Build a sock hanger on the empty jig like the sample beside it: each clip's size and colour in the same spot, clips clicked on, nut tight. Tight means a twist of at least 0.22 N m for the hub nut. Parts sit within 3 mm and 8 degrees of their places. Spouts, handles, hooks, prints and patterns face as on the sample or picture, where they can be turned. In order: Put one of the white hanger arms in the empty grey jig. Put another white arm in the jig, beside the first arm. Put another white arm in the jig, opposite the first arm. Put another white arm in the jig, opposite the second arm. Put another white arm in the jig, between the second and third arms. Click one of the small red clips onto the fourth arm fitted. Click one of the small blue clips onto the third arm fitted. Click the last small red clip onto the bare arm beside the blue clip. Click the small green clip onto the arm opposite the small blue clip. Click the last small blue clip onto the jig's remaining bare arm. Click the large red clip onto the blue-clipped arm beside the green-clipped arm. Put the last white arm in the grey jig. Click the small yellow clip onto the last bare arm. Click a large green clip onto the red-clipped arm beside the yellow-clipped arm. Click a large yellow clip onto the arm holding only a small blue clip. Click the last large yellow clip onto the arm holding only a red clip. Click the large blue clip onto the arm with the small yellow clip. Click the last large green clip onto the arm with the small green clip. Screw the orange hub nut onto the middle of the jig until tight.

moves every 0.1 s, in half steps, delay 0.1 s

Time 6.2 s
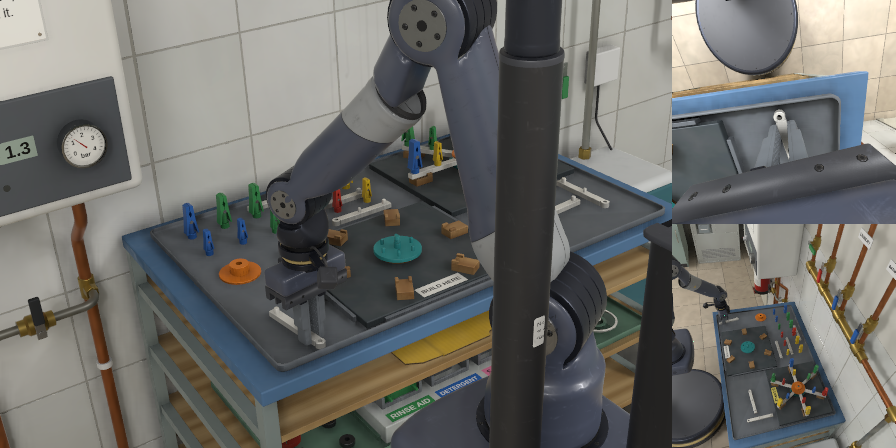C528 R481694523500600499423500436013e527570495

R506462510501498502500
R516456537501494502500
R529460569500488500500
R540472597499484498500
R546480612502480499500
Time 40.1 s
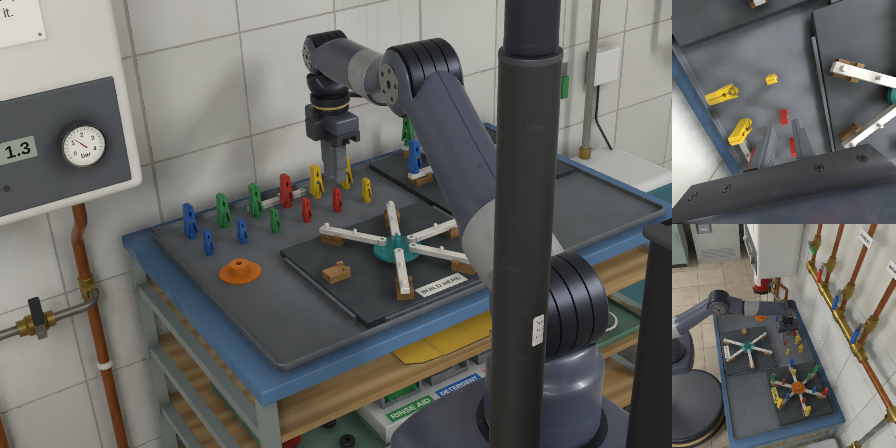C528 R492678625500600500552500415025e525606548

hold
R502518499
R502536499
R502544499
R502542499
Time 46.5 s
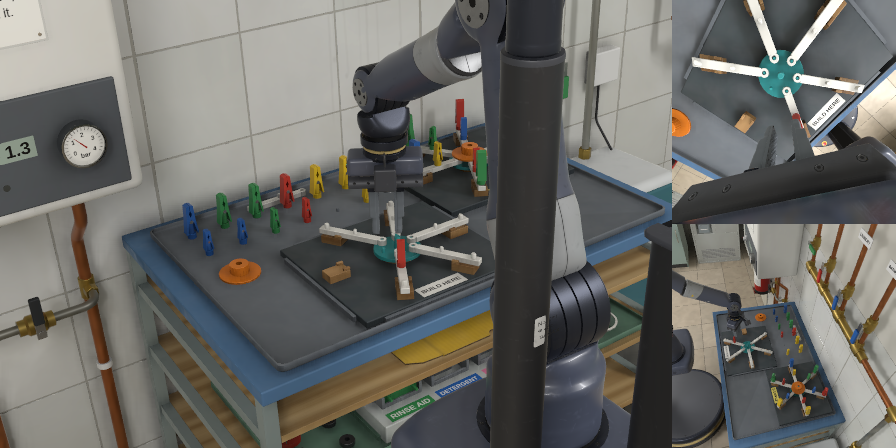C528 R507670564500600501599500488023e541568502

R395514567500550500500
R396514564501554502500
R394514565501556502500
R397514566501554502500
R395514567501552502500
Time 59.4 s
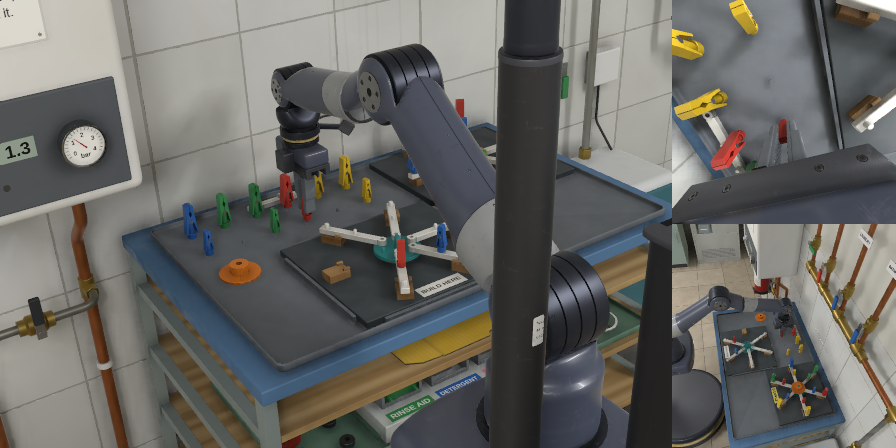C528 R479686616500600500551500414011e518605544

R552434471
R583450456
R605474446
R613486440
R616488438
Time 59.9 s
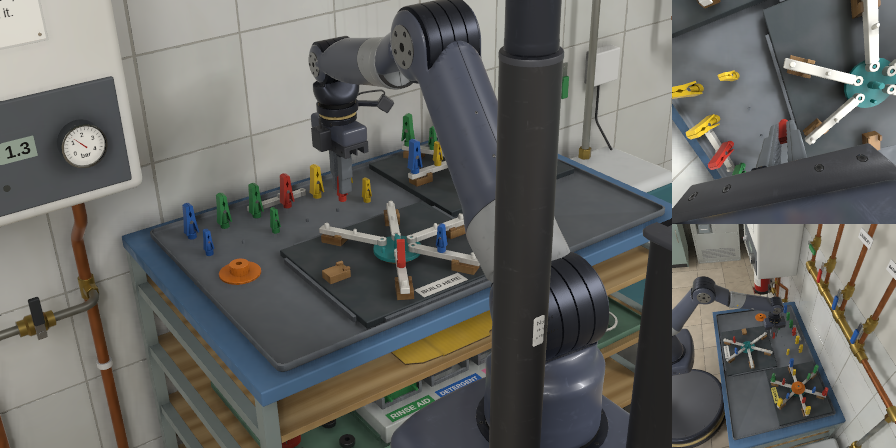C528 R501675605500600501551501414011e532585531

R616488438
R611490441
R599494448
R587500454
R559514470
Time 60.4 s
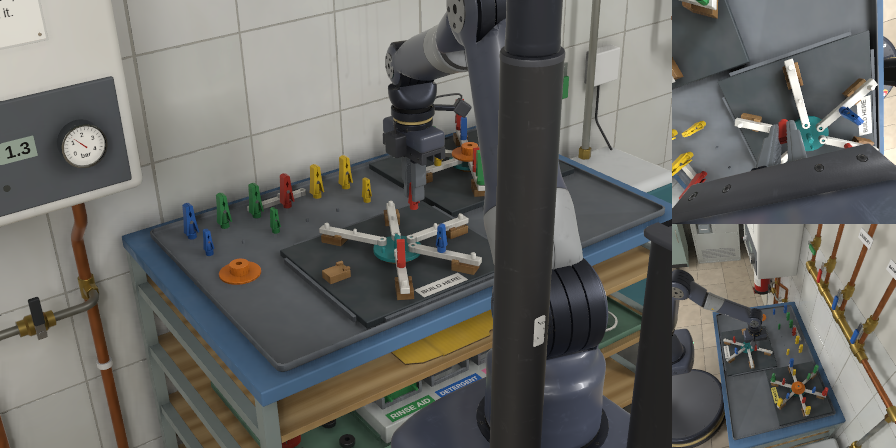C528 R529673590500600501551501414011e546573517

R531524483
R514520492
hold
hold
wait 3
R498500501
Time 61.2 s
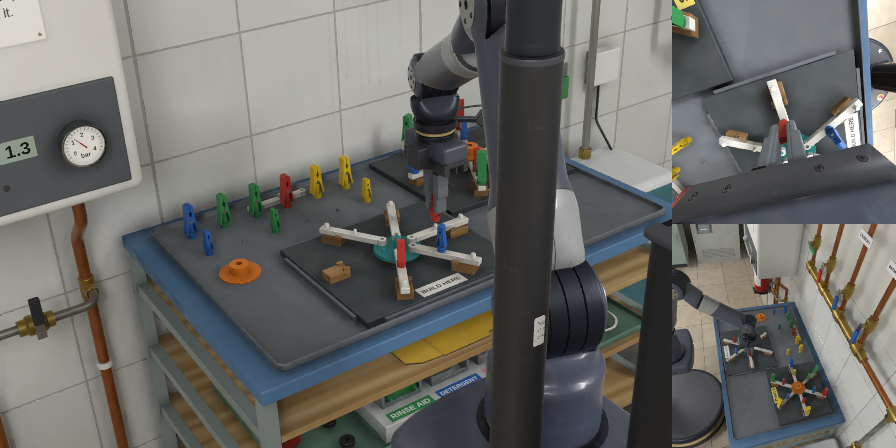C528 R534677587500600500551500414011e548573517

hold
hold
R501498497
hold
hold
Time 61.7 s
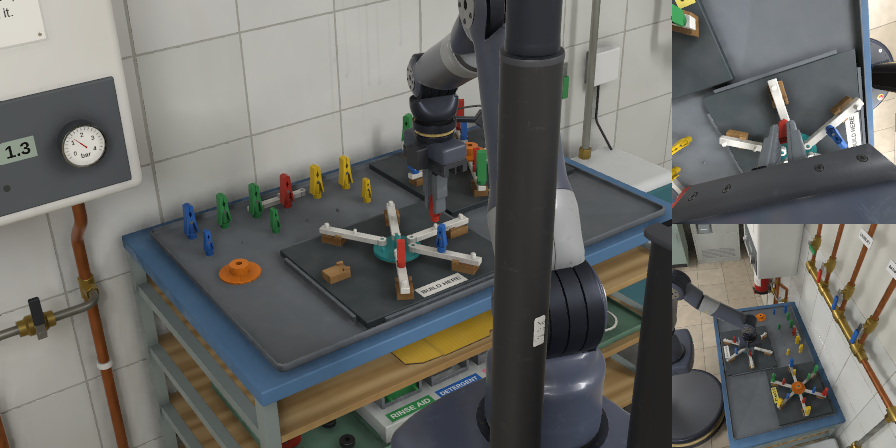C528 R533677587500600500551500414011e547573517

R502504499
R502508499499498498500
R502510499
R502510499
R502510499
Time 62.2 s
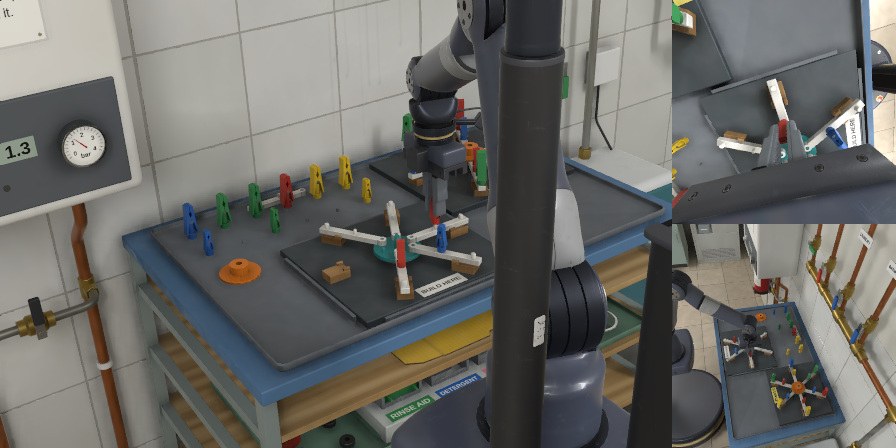C528 R533679587501600500552499415011e547573518

R502510499
R501510497
R501510497
R501514497
R499518498
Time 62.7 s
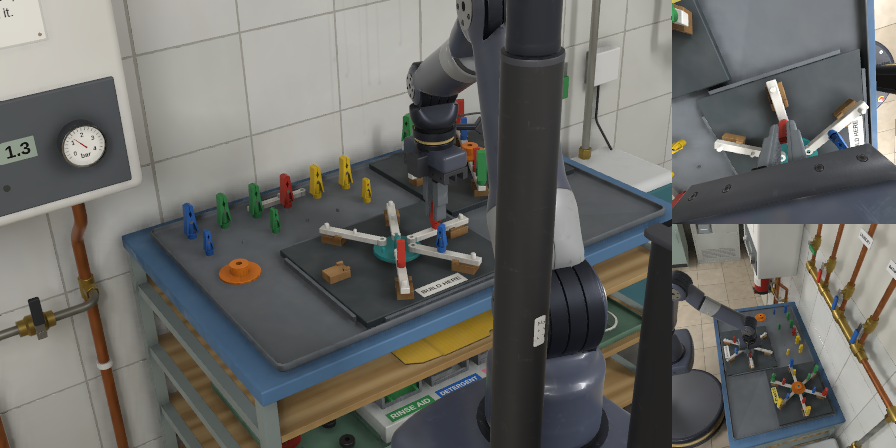C528 R534680587501600500552500415011e547574519

R501522497
R502524499
R502520499
R502516499
R502510499
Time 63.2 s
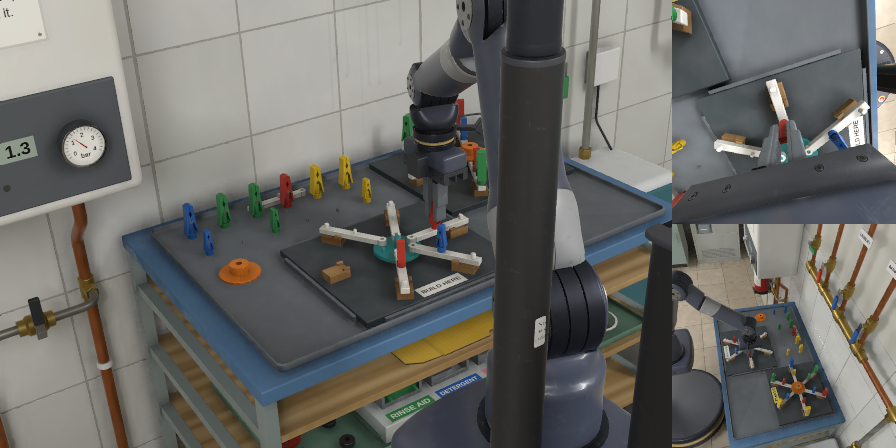C528 R533680587501600500552500415011e547574519

R501506497
R501502497
R501500497
hold
hold
hold
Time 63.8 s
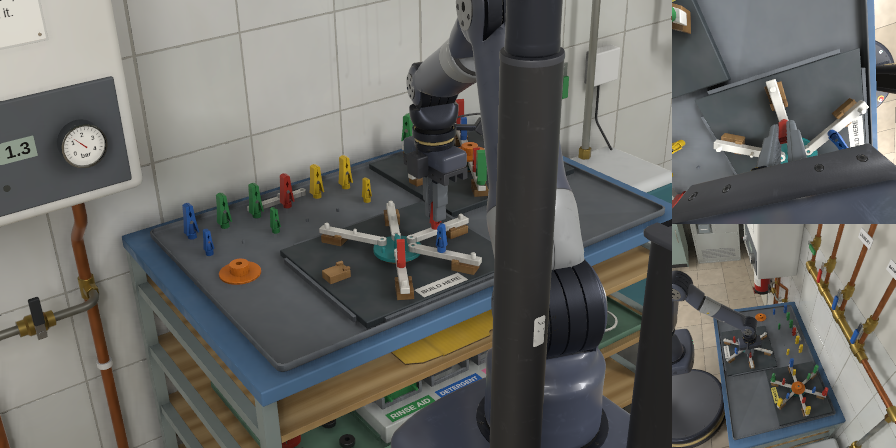C528 R533680587501600500552499415011e547574519

R500500500500500500512
hold
hold
R502500499
R502496499
R502482499
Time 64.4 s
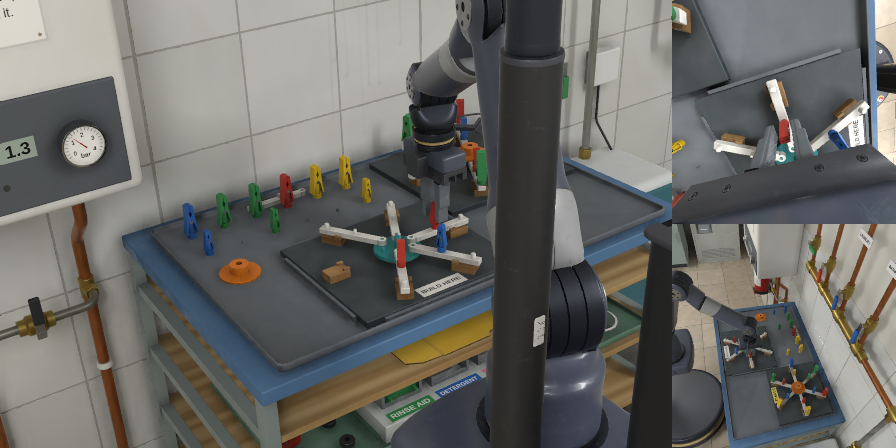C528 R533681587501600500552499415023e547574519

R497464499
R481450503
R460448511
R428470522
R402498529500500500503
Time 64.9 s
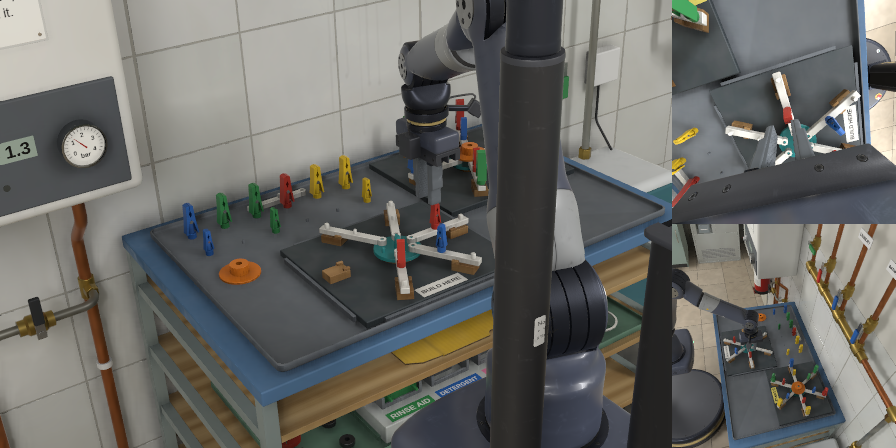C528 R527670589501600500552500414023e544573517

R388514532
R388516532
R389514531
R388514532
R389514531
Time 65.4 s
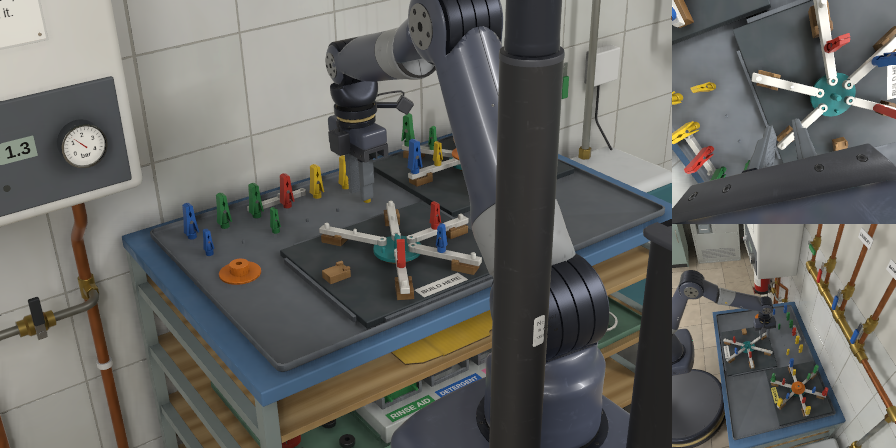C528 R497673598501600500552499414026e529584529

R391514531
R402512529
R412512526
R429508521
R449506515
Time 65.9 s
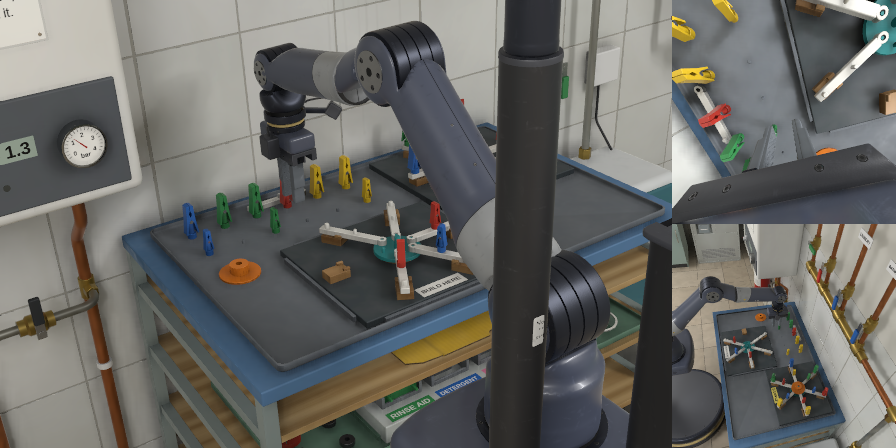C528 R469677606502600500552499414026e514601538

R472502507
hold
R502498499501500502500
hold
R503500501
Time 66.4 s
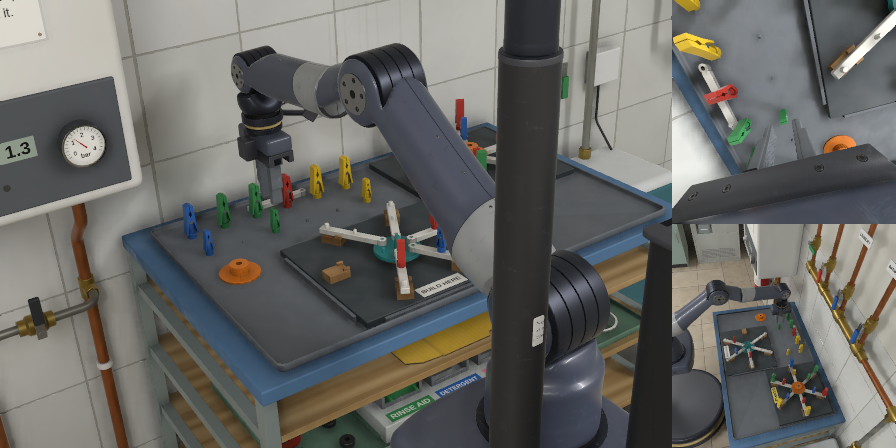C528 R464678608501600500552500414026e511604539

R503516501501500502500
R503534501
R504542500
R504540500
R502530499
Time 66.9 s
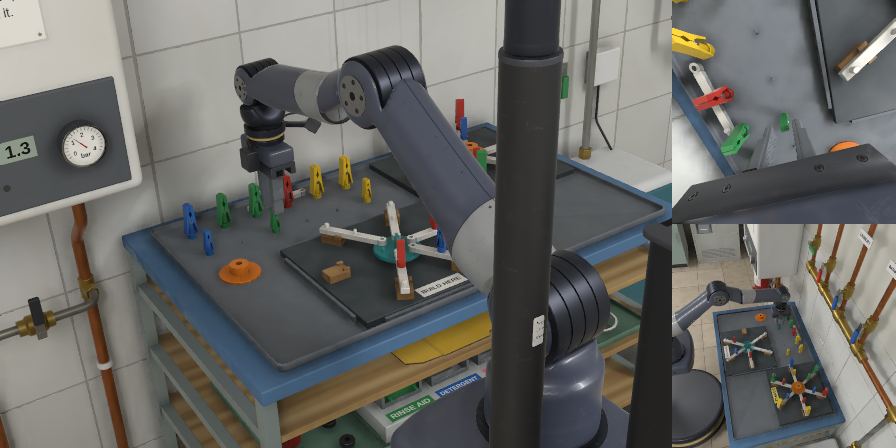C528 R464686608500600500552500414026e511606541

R502518499498500501474
R502510499
hold
hold
hold
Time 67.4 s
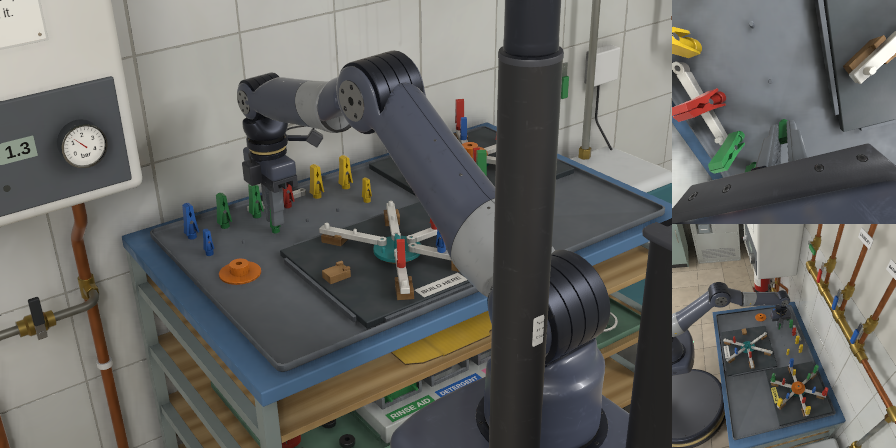C528 R464690608500600500552500414011e511608541

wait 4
R503498498
hold
hold
hold
R502480499501504502500
R507460496501510502500
R524440485500526500500
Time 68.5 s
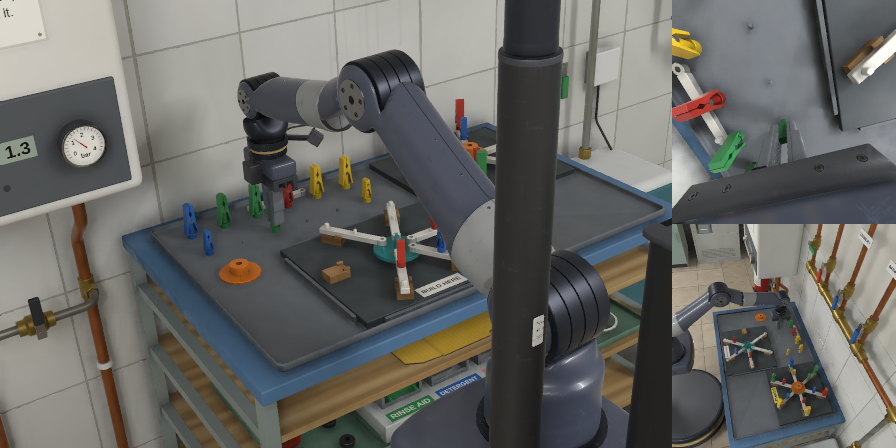C528 R464687608499600500550500413011e512605540

R545434473500544500500
R568448458500560500500
R586468448500572500500
R590482443499574498500
R592488442497572499500
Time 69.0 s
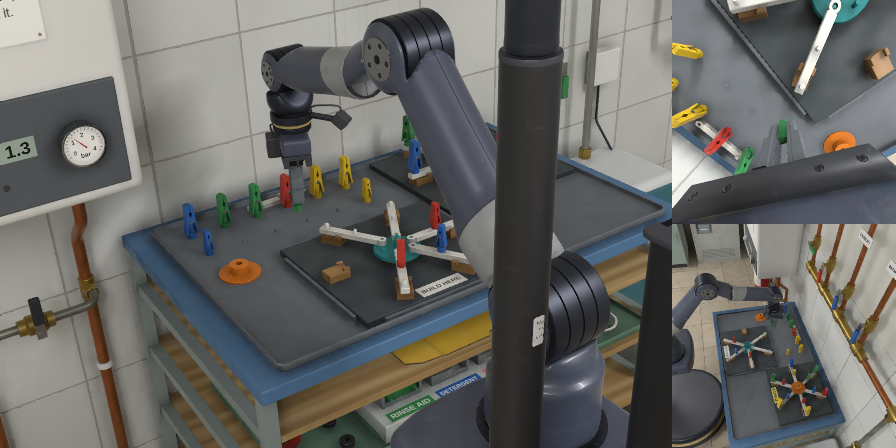C528 R481675598499600501501501400011e524585528

R586494448498564501500
R575498454500552500500
R551512467499534498500
R529522482499520498500
R512518493
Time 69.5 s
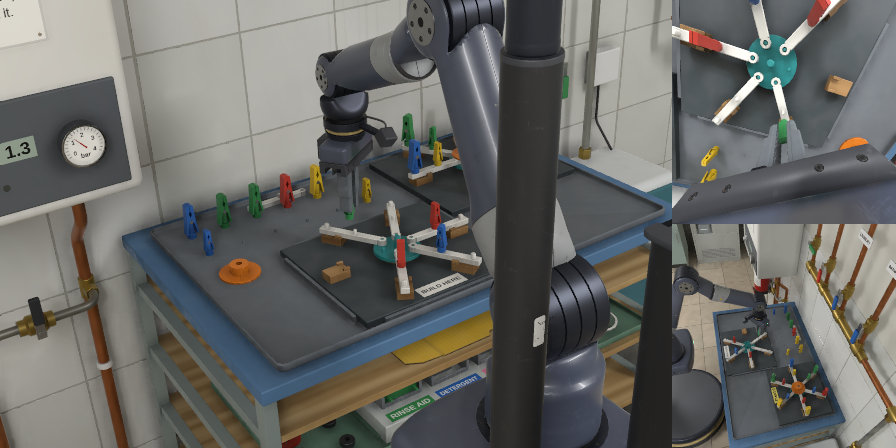C528 R499676586499600500454500411011e534577520

R505506497500502500500
R502500499
hold
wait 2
R500500500
R499506498
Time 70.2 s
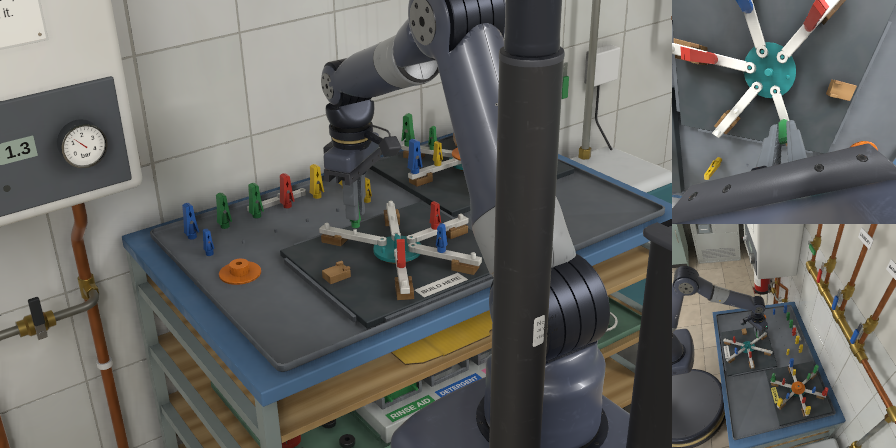C528 R500677586500600500452500412011e534577520

R499510498
R502510499
R502508499
R502508499
R502510499
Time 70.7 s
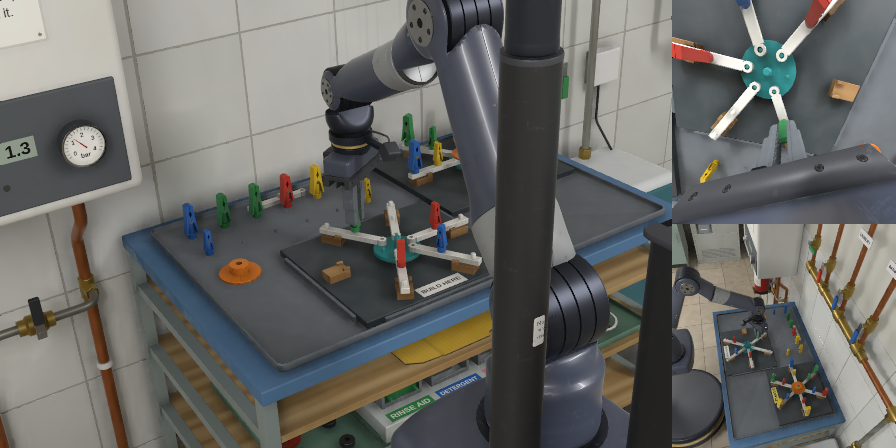C528 R500680586500600500452500412011e533578521

R502510499
R502512499
R502518499
R502522499
R502526499
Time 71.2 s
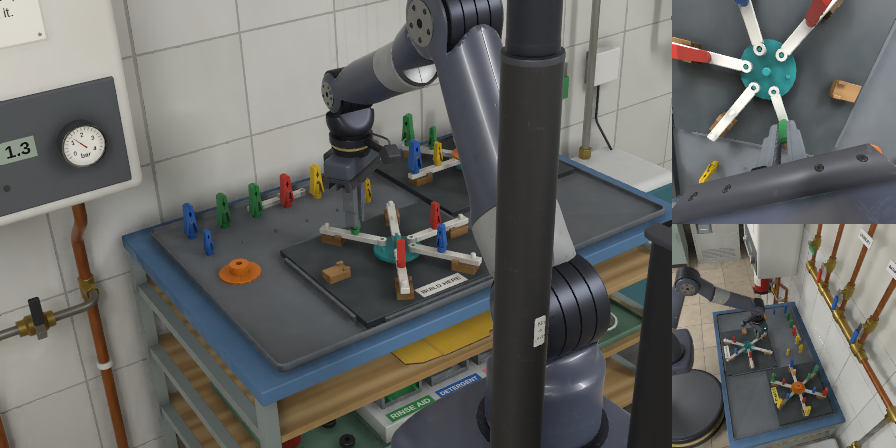C528 R500681586499600501452500412011e533578521

R502524499
R502520499
R502514499
R502510499
R502504499
R502502499
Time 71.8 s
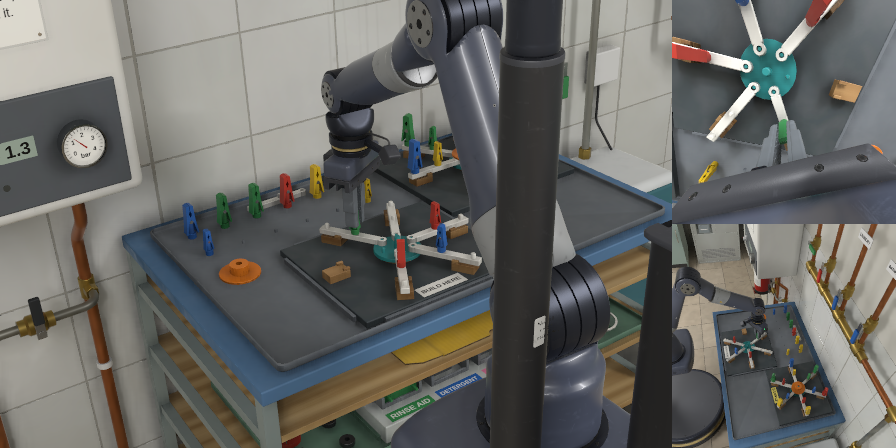C528 R500681586500600500452500412011e533578521

hold
hold
R502502499500500500512
hold
hold
hold
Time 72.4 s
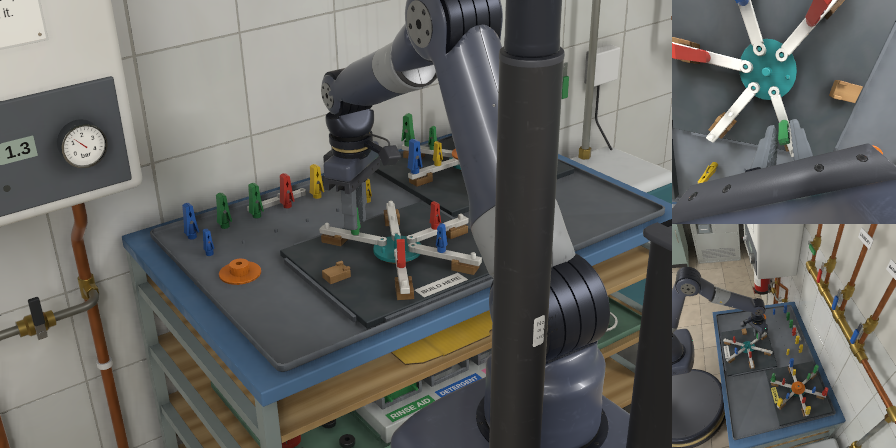C528 R500681586500600500452500412023e533578521

R502488499
R502470499
R488454500500494500500
R464446501500484500500
R434460505500470500500
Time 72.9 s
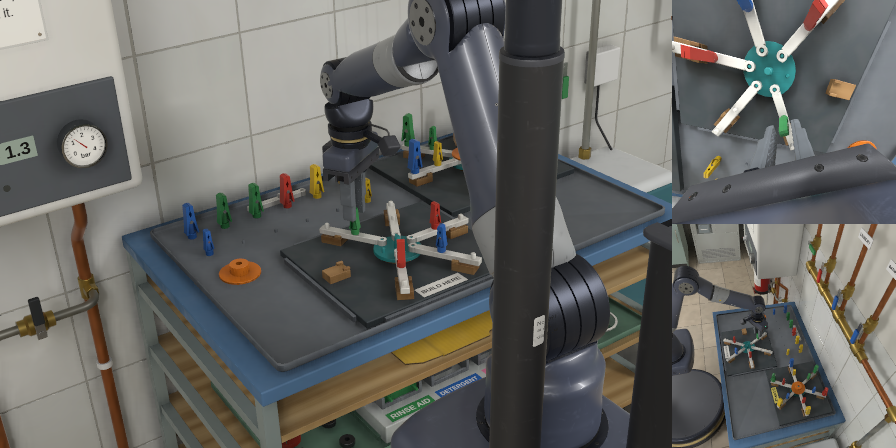C528 R498674586500600500455500411023e533577519

R403490506500454500500
R383512508500444500503
R380516510500438500500
R379516508500434500500
R380516507501436502500
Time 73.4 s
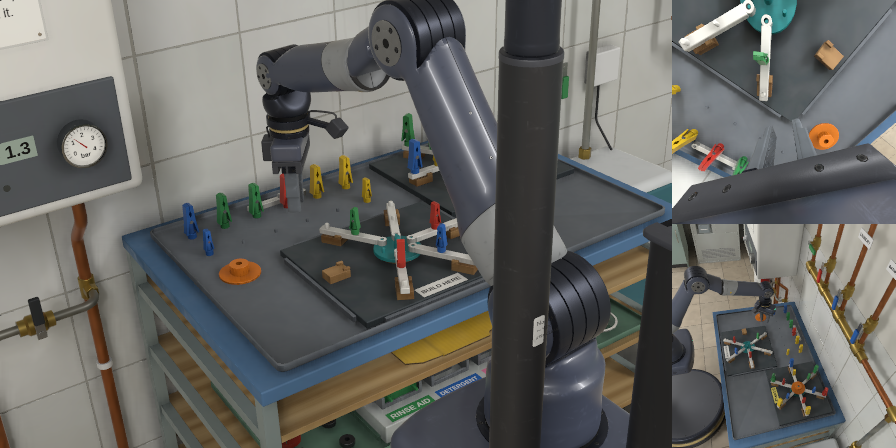C528 R469673589500600500502500400026e516588526

R386516508501442502500
R395514508501450502500
R414510506501462502500
R429508505501472502500
R456504504501484502500
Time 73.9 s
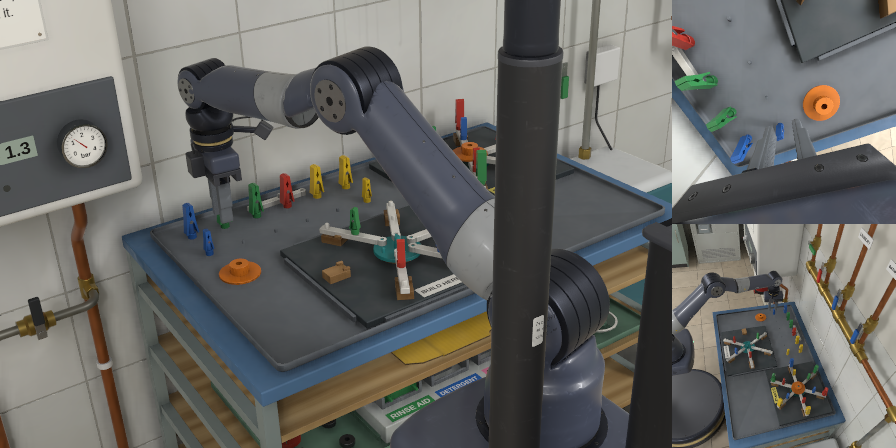C528 R440677591500600500548500412026e499608532

hold
R500498500
hold
R502498499
R502508499
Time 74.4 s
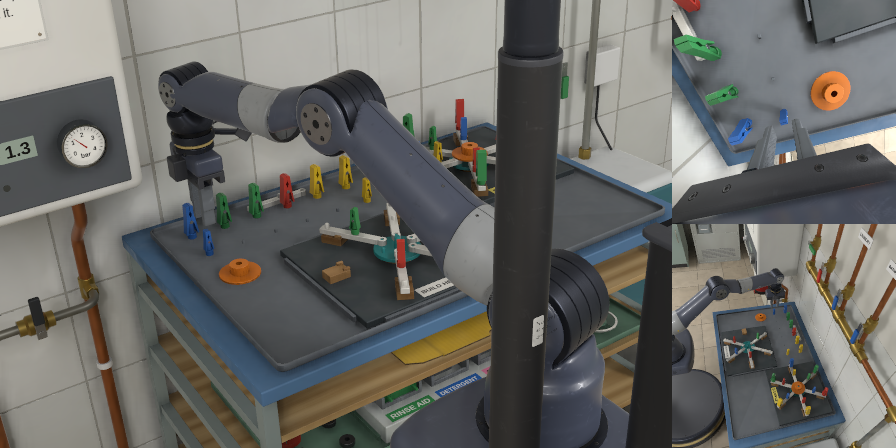C528 R436678591500600500552501414026e498611532

R502526499
R503540501
R503544501
R502538499
R502524499
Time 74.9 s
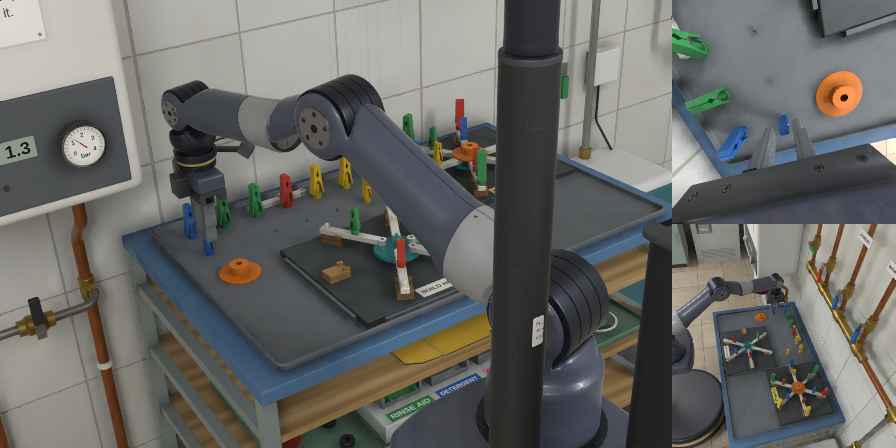C528 R436687591500600501552501414026e497613533

R503514498499500498474
hold
R502502499
hold
hold
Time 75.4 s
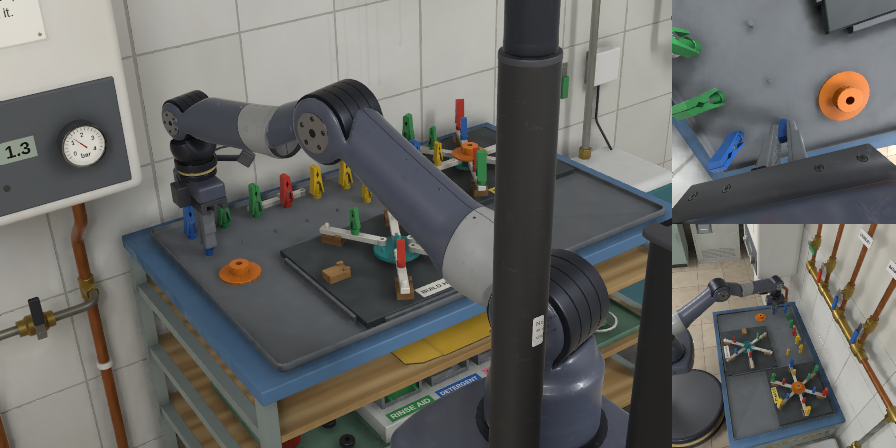C528 R436690591500600500552500414011e496614533

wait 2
R502482499
R506462499499496503500
R523442501501488502500
R548436503500480500500
R579450507500470500500
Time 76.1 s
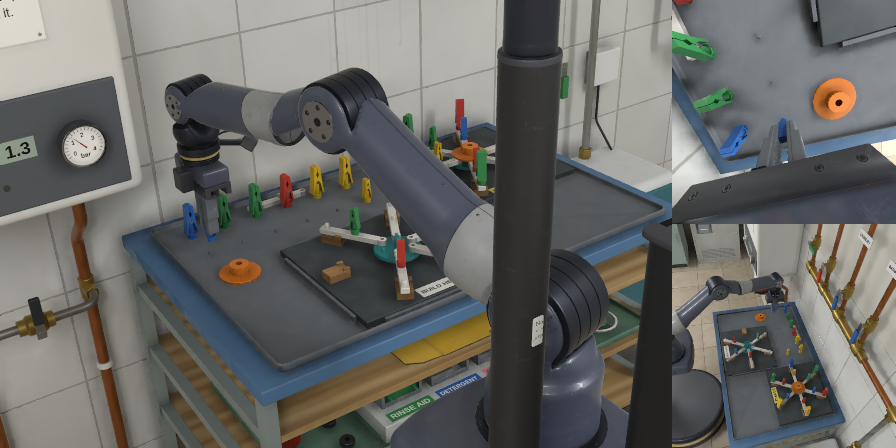C528 R441679591500600500559500419011e500607532

R607472507500464500500
R618484506500458500500
R618490508500454500500
R618492508499454498500
R621492508501452497500
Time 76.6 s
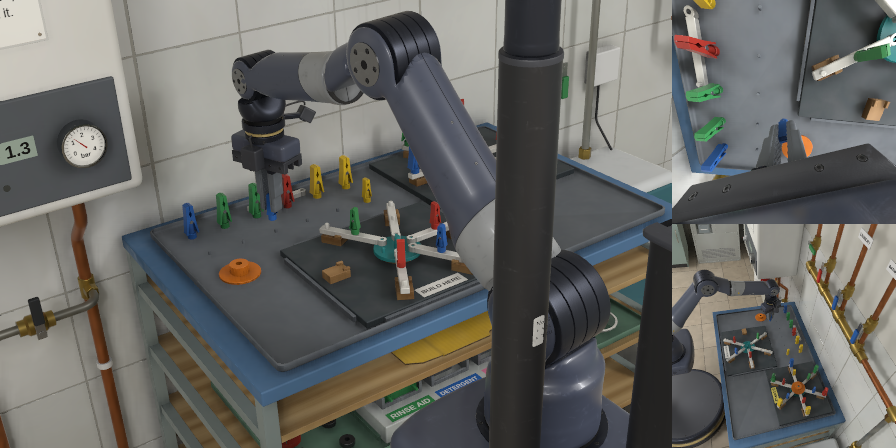C528 R471675594499600500585500448011e518589528

R620492507502452499500
R618492506500452500500
R618492506500456500500
R614492508500460500500
R599496505499468498500
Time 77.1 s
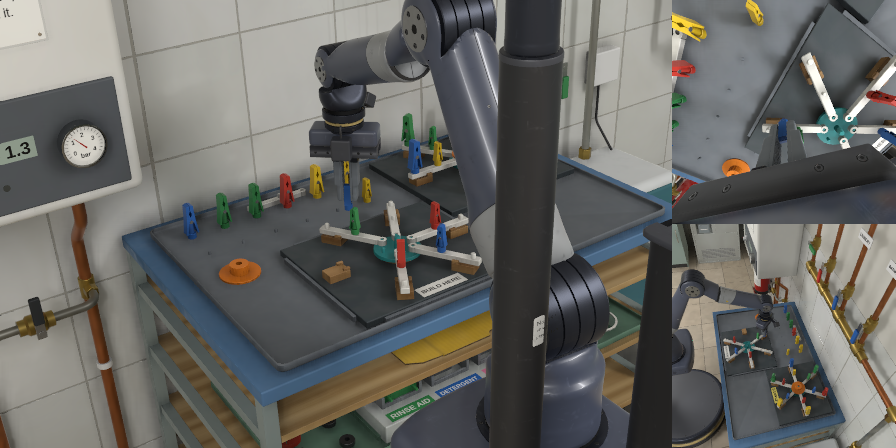C528 R503673596499600500599501488011e535579525

R584504504501474497500
R554516502502484499500
R529524502500490500500
R512516500
R504506500
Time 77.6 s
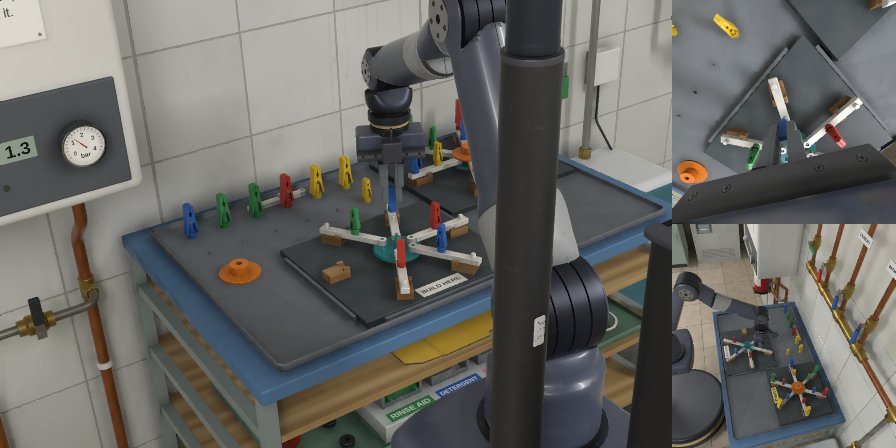C528 R516677596500600500600500502011e540578525

hold
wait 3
R501500497
R501504497503500501500
R501508497
R501508497
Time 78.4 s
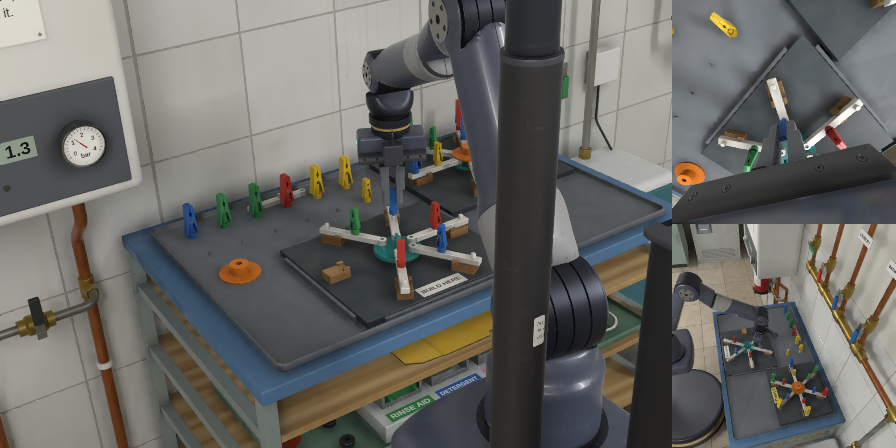C528 R516678596500600501600500502011e540578525

R502510499
R502510499
R502510499
R502508499
R502512499
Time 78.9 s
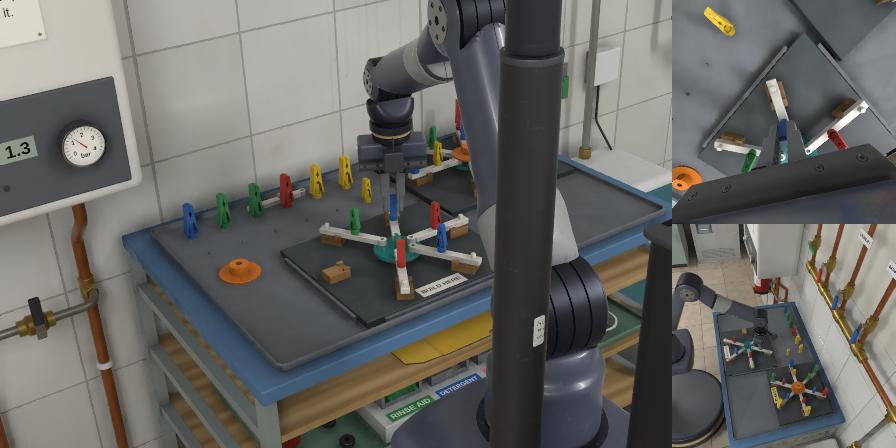C528 R516680596500600501600500502011e539579526

R502516499
R502520499
R502524499
hold
R500518500
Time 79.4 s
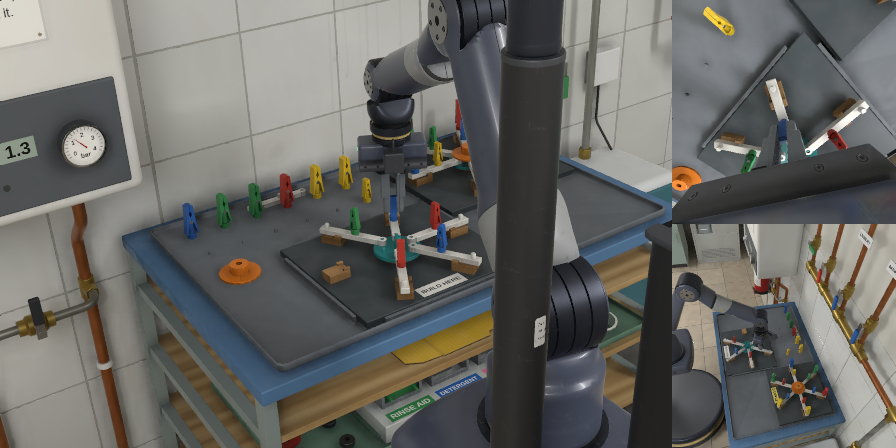C528 R516680596499600501600500502011e539579526

R500512500
R500508500
R502502499
R502500499
hold
hold
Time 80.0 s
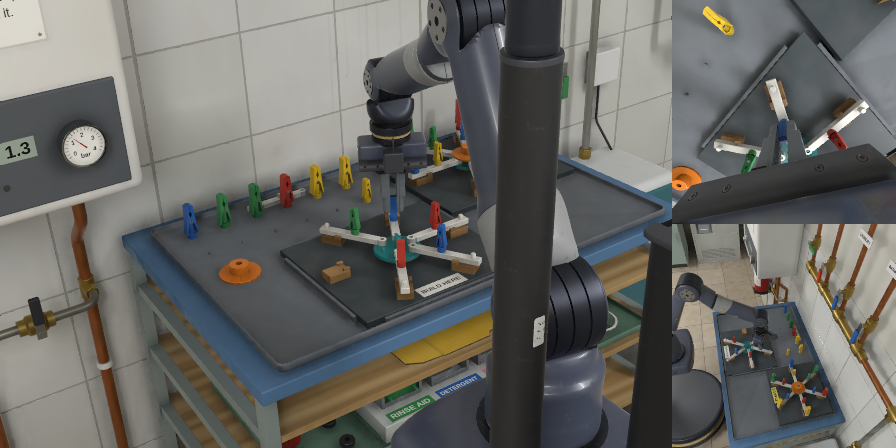C528 R516680596500600501600500502011e539579526

R499500498502500499512
hold
hold
hold
R502490499
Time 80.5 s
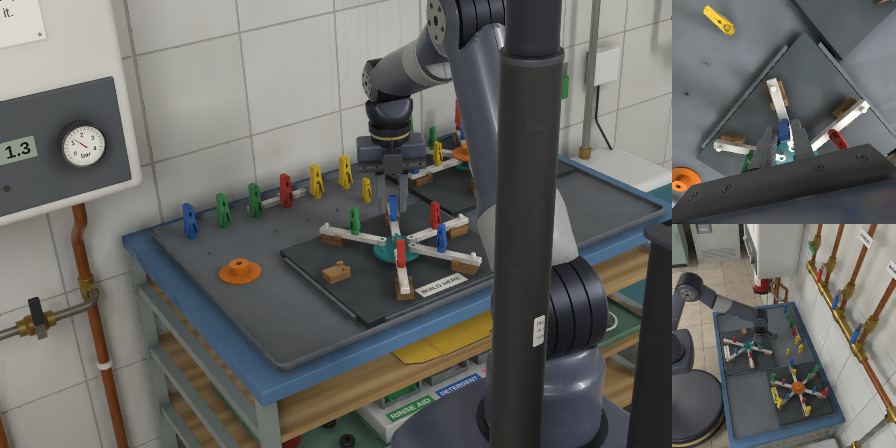C528 R516681596500600501600500502023e539579526

R502474499
R496456505500506500500
R483444514501514502500
R457456530502528503508
R430480550505544504500
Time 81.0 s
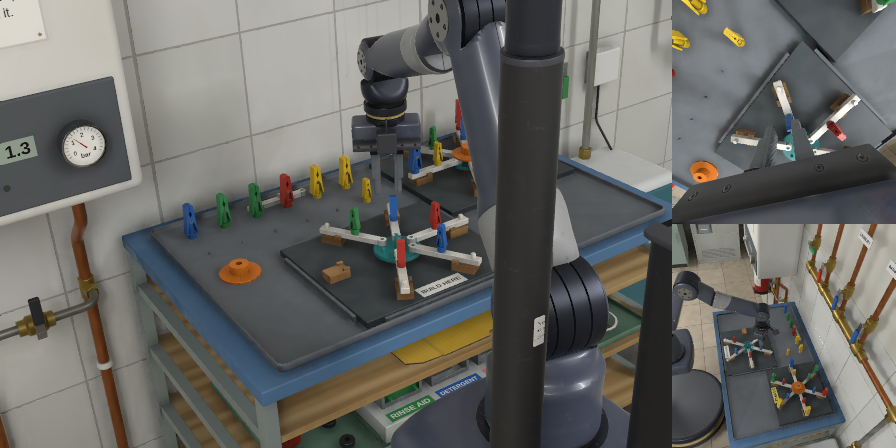C528 R511670600499600502600501490027e538578525

R411502563506558506514
R407508567505566509500
R409508566505568509500
R408508565505568509500
R413508562504560511500
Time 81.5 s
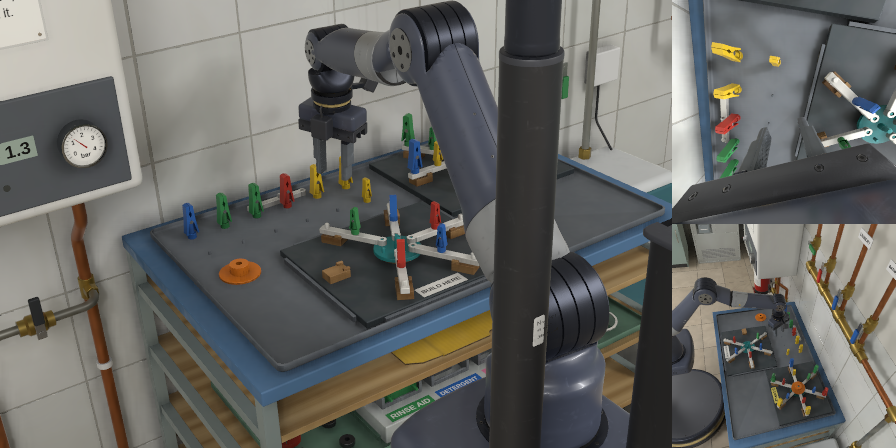C528 R486672618496600508576508436041e525594539

R424508556503550510500
R437506547502540508500
R450504537503528505500
R468500525502516503500
R487498509
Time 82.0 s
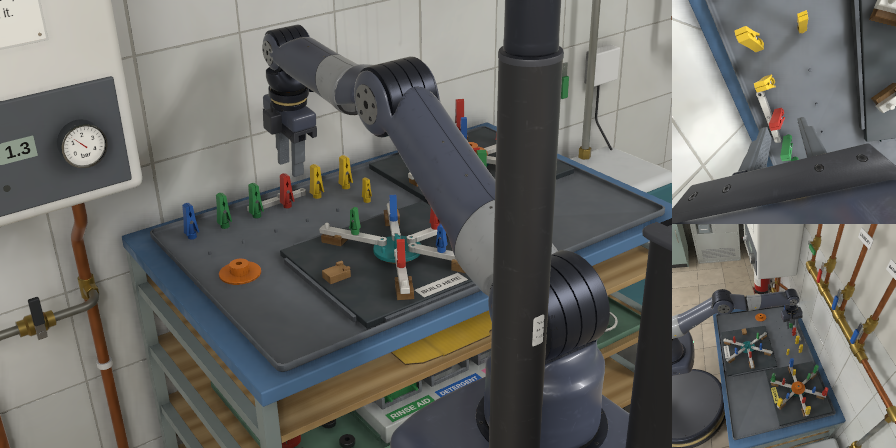C528 R470674630494599512551513415041e515615549

hold
hold
hold
R501520502501500502500
R499542503
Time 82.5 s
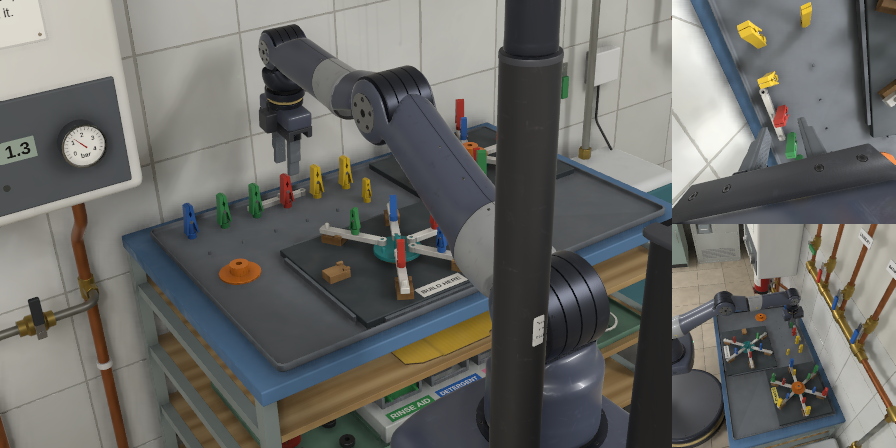C528 R470675630493599512550514415041e515615549

R498552505
R498548505
R499536503
R501522502500500500460
R500508500
